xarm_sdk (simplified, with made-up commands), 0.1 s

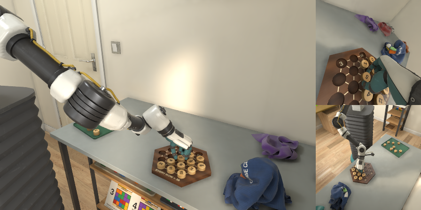R 222 -672 815, 0 0 -100, 11 -99 0, 16, tips 15 24 124, 15 65 125, 7 45 63, -10 43 56, -22 42 51. Base. Camera -492 -715 1359, 90 18 -40, 19 -98 -1
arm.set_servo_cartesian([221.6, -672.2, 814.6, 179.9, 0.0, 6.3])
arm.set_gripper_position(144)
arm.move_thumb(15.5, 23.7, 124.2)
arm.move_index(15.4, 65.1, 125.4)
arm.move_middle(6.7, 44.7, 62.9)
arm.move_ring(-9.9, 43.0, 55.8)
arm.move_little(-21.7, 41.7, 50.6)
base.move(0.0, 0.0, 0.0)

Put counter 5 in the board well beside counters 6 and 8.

arm.set_servo_cartesian([221.8, -672.0, 815.3, 180.0, -0.1, 5.8])
arm.set_gripper_position(141)
arm.move_thumb(15.5, 22.2, 124.2)
arm.move_index(15.4, 65.7, 125.4)
arm.move_middle(6.7, 44.7, 62.8)
arm.move_ring(-10.0, 43.2, 55.7)
arm.move_little(-21.3, 41.7, 50.5)
base.move(0.1, 0.0, 0.0)
